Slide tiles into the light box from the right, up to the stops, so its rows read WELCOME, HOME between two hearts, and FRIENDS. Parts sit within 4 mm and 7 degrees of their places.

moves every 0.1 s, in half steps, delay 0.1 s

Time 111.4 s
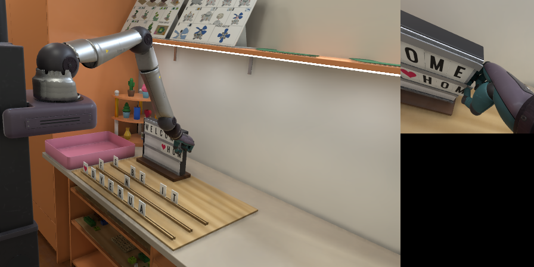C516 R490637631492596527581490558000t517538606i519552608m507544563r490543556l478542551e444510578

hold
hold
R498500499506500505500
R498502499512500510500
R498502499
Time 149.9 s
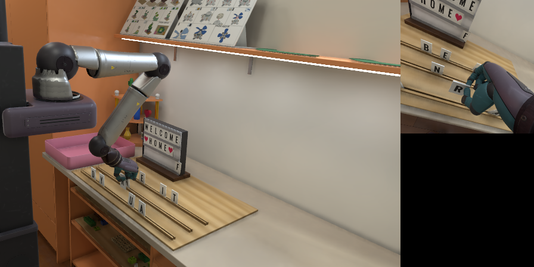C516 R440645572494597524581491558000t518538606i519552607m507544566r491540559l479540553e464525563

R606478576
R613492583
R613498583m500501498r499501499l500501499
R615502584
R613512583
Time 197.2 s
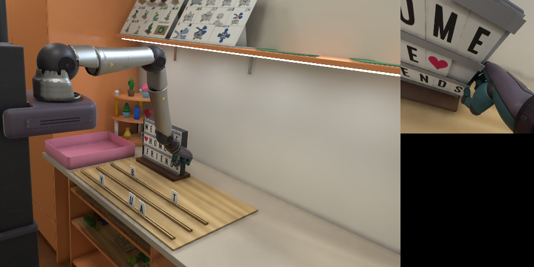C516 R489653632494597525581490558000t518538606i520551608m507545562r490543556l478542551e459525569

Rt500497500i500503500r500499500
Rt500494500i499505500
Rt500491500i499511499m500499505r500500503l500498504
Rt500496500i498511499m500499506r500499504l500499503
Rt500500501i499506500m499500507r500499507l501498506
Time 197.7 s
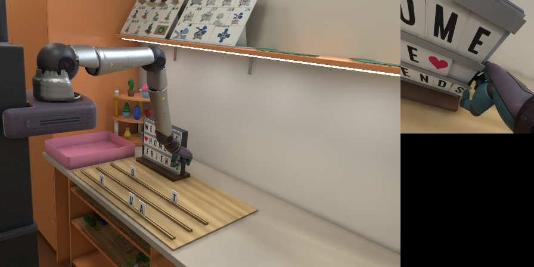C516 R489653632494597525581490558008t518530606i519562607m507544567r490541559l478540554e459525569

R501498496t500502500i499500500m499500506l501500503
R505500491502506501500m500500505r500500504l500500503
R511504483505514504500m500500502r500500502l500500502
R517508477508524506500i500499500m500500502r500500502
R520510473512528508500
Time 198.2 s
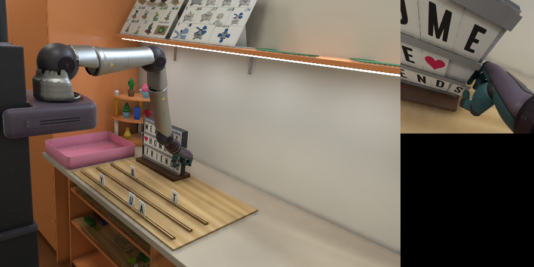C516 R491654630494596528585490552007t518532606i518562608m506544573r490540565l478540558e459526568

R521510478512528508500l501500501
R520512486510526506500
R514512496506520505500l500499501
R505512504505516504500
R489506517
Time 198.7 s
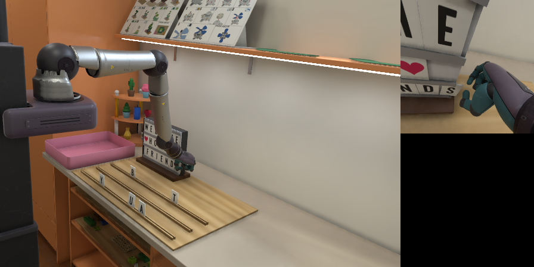C516 R495656628495594535593492536006t518532606i518562608m506543574r490541566l478539560e460530568

R475502523502504501500
R471500525l501500500
R473498522
R484498513
hold
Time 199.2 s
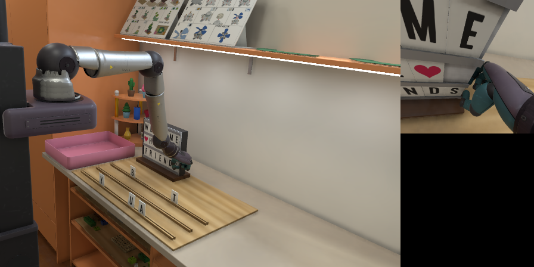C516 R490657633495593535594492534006t518532606i518562608m506543574r490541566l479539560e456530572

hold
hold
R488490480t499487502i499512500
R476482457t497479506i497522509
R470466427500498500500t497478510i498518510
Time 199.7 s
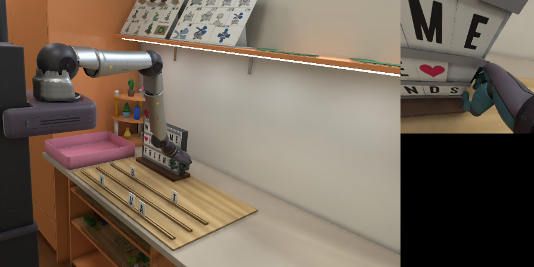C516 R488656631495593535594492534023t516520609i516573611m506544574r490541566l479539560e456528571

R474452407498494499500t497488508
R487440397495486496500i500504502
R501434396493480496500t500499502e544420435
R513432398491478495500e544420427
R516430398491478495500t501500500e539422423
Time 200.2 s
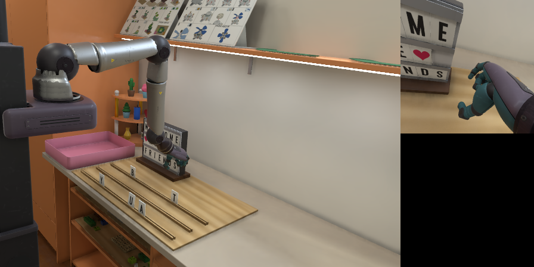C516 R486644611494595531590491543041t514508618i515585618m506544574r490541566l479539560e465513560

R516430398491478495500e532422422
R516432401491478495500e525426424
R514442415493480496500
R511456434495486496500
R507472461498492499500
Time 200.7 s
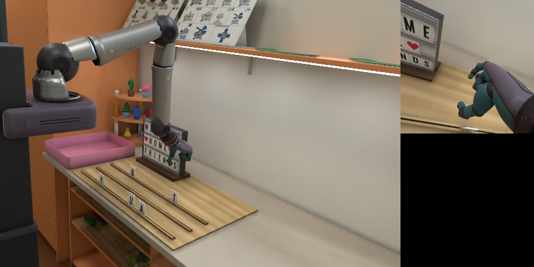C516 R489631591494597525582491557041t515508617i515585618m506544574r490541566l479539560e470498545

R503486481498496499500
hold
hold
hold
hold
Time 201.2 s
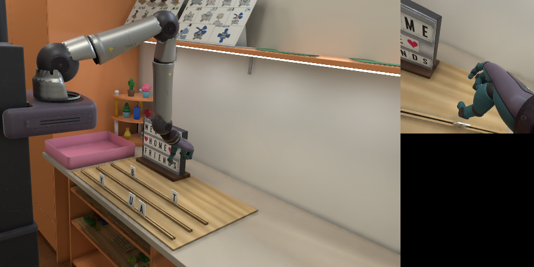C516 R490629589494597524581491558041t515508617i515585618m506544574r490541566l479539560e470496543

hold
hold
hold
hold
hold
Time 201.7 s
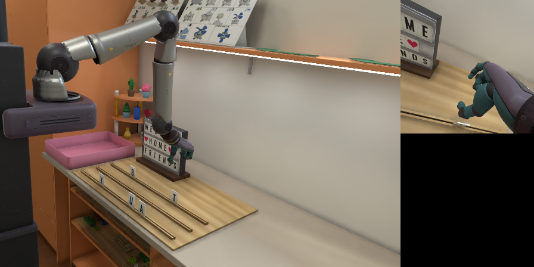C516 R490629589494597524581491558041t515508617i515585618m506544574r490541566l479539560e470496543

hold
hold
hold
hold
hold
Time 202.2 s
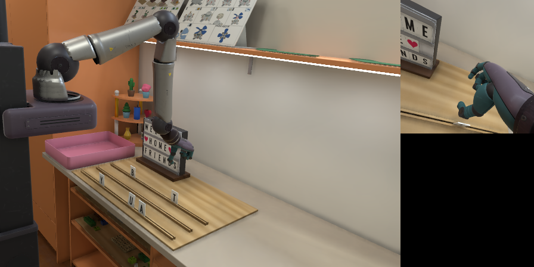C516 R490629589494597524581491558041t515508617i515585618m506544574r490541566l479539560e470496543

done
